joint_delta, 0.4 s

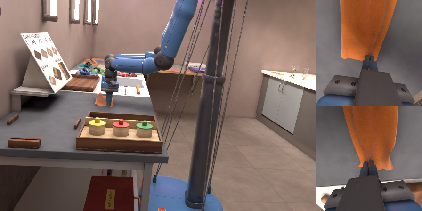R joints -11 13 70 0 -83 -93, 505 -133 865, 1 0 -100, 97 24 1, 7. L joints -22 9 77 0 -85 -53, 454 62 864, 1 0 -100, -97 -25 -1, 2. Torso joints 840. Base. Camera 124 1554 1286, 3 -97 -26, -99 -6 10

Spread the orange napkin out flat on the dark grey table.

R500492546501474496497 L495489547488476506501 B500500500
